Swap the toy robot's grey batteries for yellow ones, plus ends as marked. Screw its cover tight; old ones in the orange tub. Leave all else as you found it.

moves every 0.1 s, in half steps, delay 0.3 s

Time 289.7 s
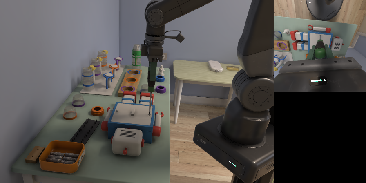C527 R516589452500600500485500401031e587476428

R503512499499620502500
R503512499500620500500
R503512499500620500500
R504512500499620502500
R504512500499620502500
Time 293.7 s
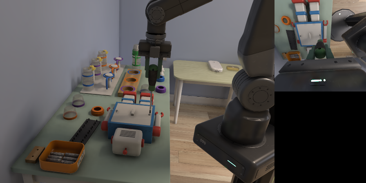C527 R517588452500600500599500512031e589476428

R500498500500500500500
R501500498
R501508498
R501514498500508500500
R500514500500548500500
R501510498500592500500
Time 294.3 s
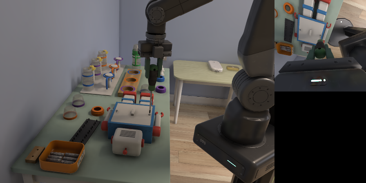C527 R517588452500600500597500524031e588476428

R500512500500614500500
R500512500500618500500
R500512500498620499500
R500512500498620499500
R500512500498620499500
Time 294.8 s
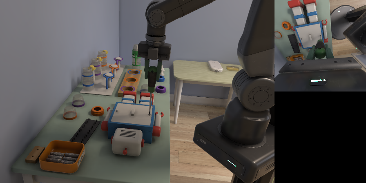C527 R517589452499600500591501459031e587476428

R500512500498620499500
R500512500498620499500
R502512501498620499500
R502512501500620500500
R503512499500620500500
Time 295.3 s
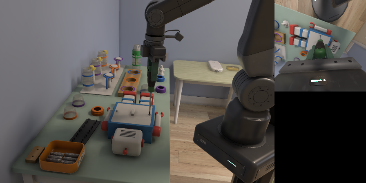C527 R516589452500600500506500400031e586476428

R503512499500620500500
R503512499499618502500
R503512499499618502500
R503512499499614502500
R503512499499588502500
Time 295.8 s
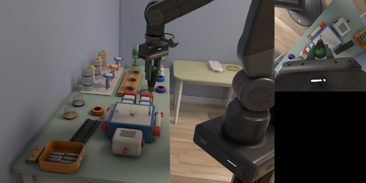C527 R517589453500600501415501448031e587476428

R503512499499560502500
R501512498500544500500
R501512498500540500500
R501512498500540500500
R503512499499546502500
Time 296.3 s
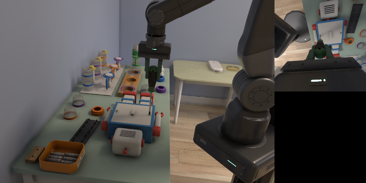C527 R517589453500600500403500524031e587476428

R501512498500574500500
R501512498500602500500
R502512496500616500500
R504512497499612502500
R501512498500572500500
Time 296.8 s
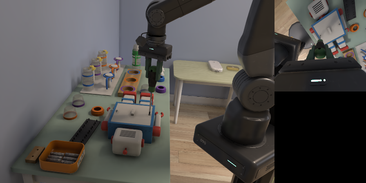C527 R517589452501600500428500569031e587476428

R501512498500528500500
hold
hold
R500500500500494500500
R500490500500482500500
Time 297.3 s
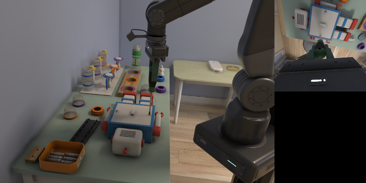C527 R517589452500600500483500599031e587476428

R501488498500450500500
R501492498500416500500
R501496498500394500500
R501498498500386500500
R501500498500382500500
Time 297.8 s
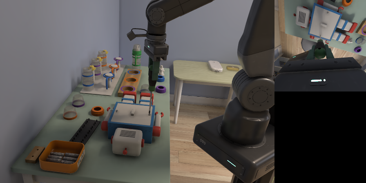C527 R517588452500600500458500591031e589476428

R499500497500382500500
R499500497500382500500
R501498498500382500500
R501498498500382500500
R501500498500382500500
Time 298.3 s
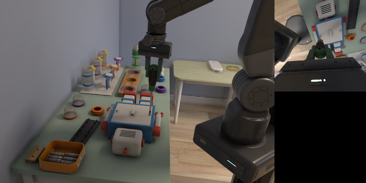C527 R517588452500600500400500508031e589476428

R498500499500382500500
R498500499500382500500
R501498498500382500500
R501498498500382500500
R501500498500382500500
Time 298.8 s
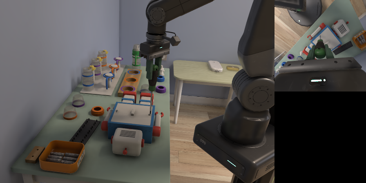C527 R517588452500600500446500416031e589476428

R501500498500382500500
R501500498500382500500
R501498498500382500500
R500498500502382501500
R500498500502382501500
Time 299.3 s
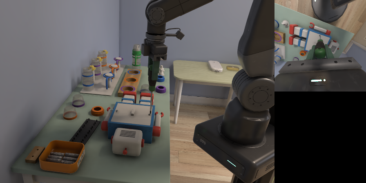C527 R517588451500600500549500413031e589476428

R501500498500382500500
R501500498500390500500
R500500500500430500500
R501498498500472500500
hold
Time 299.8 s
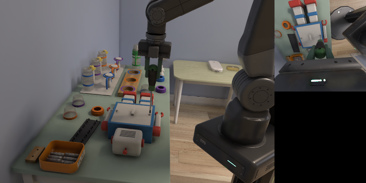C527 R517588451500600500600500503031e589476428

hold
R502508501
R502514501500508500500
R502514501500550500500
R500510500500594500500
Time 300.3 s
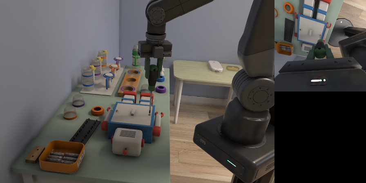C527 R517588451500600500597500524031e588476428

R500510500500616500500
R500512500498620499500
R500512500498622499500
R500512500498622499500
R500512500500622500500
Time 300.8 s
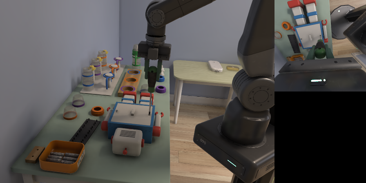C527 R517589452499600500591501458031e587476428

R500512500500614500500
R500510500498572499500
R500510500498528499500
hold
hold
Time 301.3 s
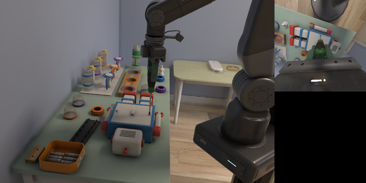C527 R516590452500600501510501400031e587476428

R502510501500534500500
R502512501500568500500
R502512501500580500500
R502512501500576500500
R502512501500550500500
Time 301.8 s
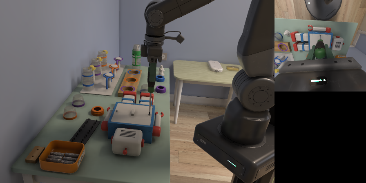C527 R516590453500600500489500401031e586476428

R502512501500522500500
hold
hold
R500512500500534500500
R502512501500564500500
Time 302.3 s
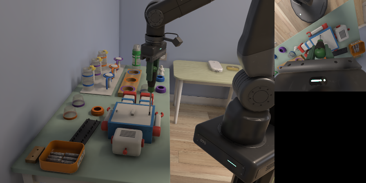C527 R516590453500600500448500414031e586476428

R502512501500578500500
R503512499500576500500
R503512499500550500500
R501512498500522500500
hold
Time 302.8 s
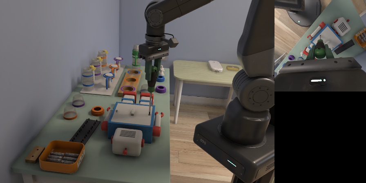C527 R517590453500600500418500443031e586476428

hold
hold
R500506500500498500500
R500502500500494500500
R502502501500494500500
hold
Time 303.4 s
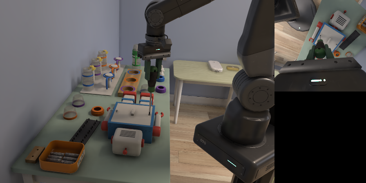C527 R517590453500600500411500455031e586476428

hold
R501502498
R501500498
R501496498
R502490501
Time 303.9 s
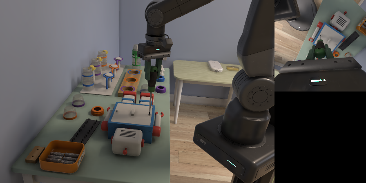C527 R517590453500600500412500452031e587476428

R502486501
R501488498
R501488498
R498486499500494500500
R491478500500466500500
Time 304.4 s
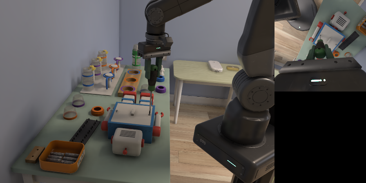C527 R517588453500600500412500452031e588476428

R481472501500434500500
R472480501500406500500
R470492502500390500500
R467500503500384500500
R467500503501384503500
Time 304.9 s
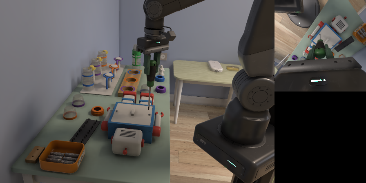C527 R514582453500600500433500426031e588476428

R468500501501384503500
R468498501500382500500
R467500503500382500500
R465500502500382500500
R468498501502382501500
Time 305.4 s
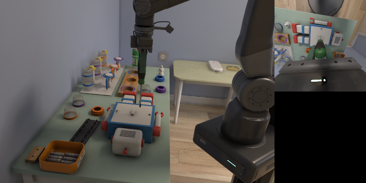C527 R505582454500600500532500405031e580477429

R468498501502382501500
R467498503499384502500
R467500503500384500500
R470500502500382500500
R468498501500382500500
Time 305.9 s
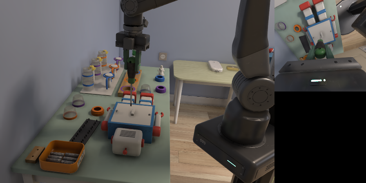C527 R496582455500600500599500484031e572479430

R470498502499386502500
R472502501499396502500
R481512501502426501500
R491520500502458501500
R498514499500482500500
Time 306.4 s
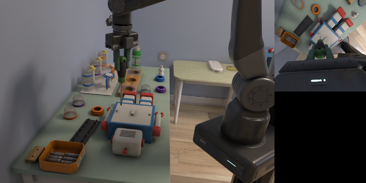C527 R487583456500600499562500578031e564481431

hold
hold
hold
hold
hold
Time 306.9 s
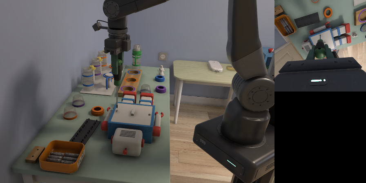C527 R484586456500600500538500592031e561482431

hold
R504498497
hold
R503498499
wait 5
R501504498
R501512498
R501516498
R501514498500508500500
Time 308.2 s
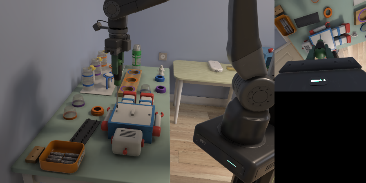C527 R485586456500600500538500592031e561482431

R501510498500548500500
R501508498502592501500
R501508498502616501500
R501508498500620500500
R500508500500620500500
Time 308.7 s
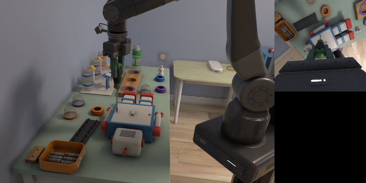C527 R484589456500600500567500574031e560483431

R500508500500620500500
R500508500500622500500
R500508500500622500500
R500508500501622498500
R500508500501620498500
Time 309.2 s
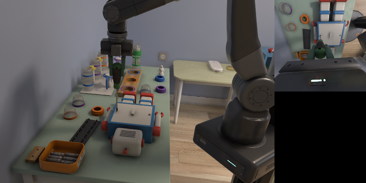C527 R484589456500600500597500474031e560483431

R502508501500620500500
R502508501500622500500
R502508501500622500500
R504508502500620500500
R504508502500620500500
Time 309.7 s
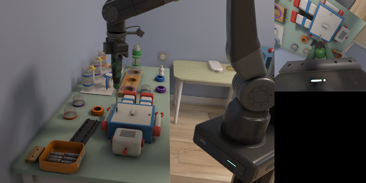C527 R483589456500600500521500402031e559483431

R504508502500622500500
R504508502500622500500
R504508500500622500500
R504508500500620500500
R505508498500620500500
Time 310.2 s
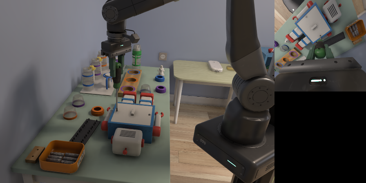C527 R484589457500600500422500437031e559483431

R505508498500622500500
R504508497500622500500
R504508497500620500500
R504508497500620500500
R504508497500622500500
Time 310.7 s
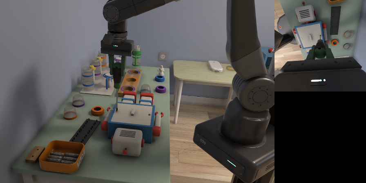C527 R484589457500600500409500541031e559483431

R502508496500614500500
R502508496500572500500
R502508496500528500500
hold
hold
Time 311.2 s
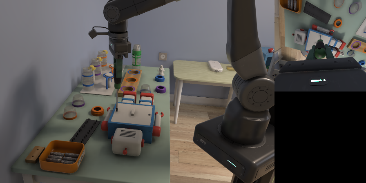C527 R485589456500600500481500598031e560483431

R503496499500494500500
R503486499500482500500
R501484498500450500500
R501490498500416500500
R501498498500394500500
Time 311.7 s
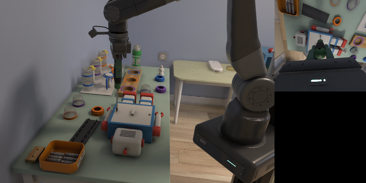C527 R485588456500600500478500597031e561482431

R501498498500386500500
R501498498500382500500
R501498498500382500500
R501500498500382500500
R501498498500382500500
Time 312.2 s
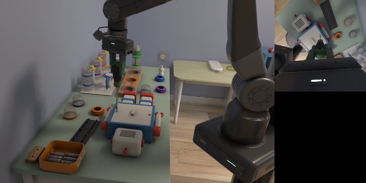C527 R484587456500600500408500540031e561482431

R503498499500382500500
R503498499500382500500
R502498496500382500500
R502498496500382500500
R501498498500382500500
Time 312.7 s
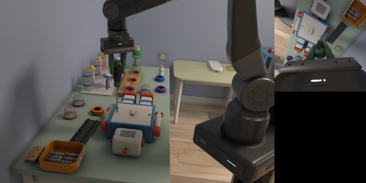C527 R484587456500600500422500438031e561482431

R501500498500382500500
R501500498500382500500
R503498499500382500500
R503498499500382500500
R503498499500382500500
